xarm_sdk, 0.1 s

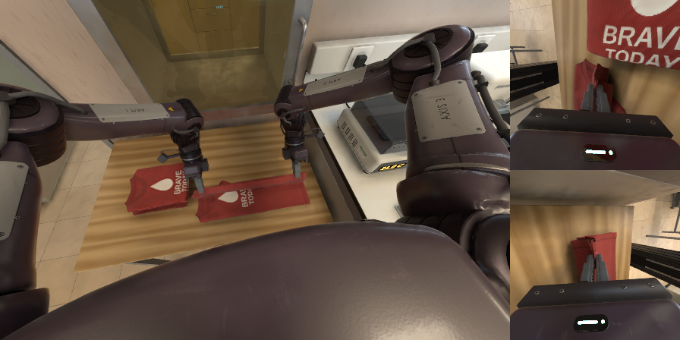R 395 -258 70, -51 -3 -86, -86 7 51, 4. L 426 105 70, -50 4 -86, 86 -7 -51, 5. Base. Camera 122 -18 643, 50 -13 -86, -26 -97 0
right.set_servo_cartesian([395.2, -257.8, 70.4, 149.6, -3.5, -92.5])
right.set_gripper_position(34)
left.set_servo_cartesian([425.6, 104.6, 69.9, -149.6, 0.0, 85.4])
left.set_gripper_position(37)
base.move(0.0, 0.0, 0.0)

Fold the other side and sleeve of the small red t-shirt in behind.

right.set_servo_cartesian([392.3, -258.3, 65.5, 148.5, -3.2, -92.4])
right.set_gripper_position(51)
left.set_servo_cartesian([423.1, 104.9, 66.2, -148.6, -0.2, 85.4])
left.set_gripper_position(50)
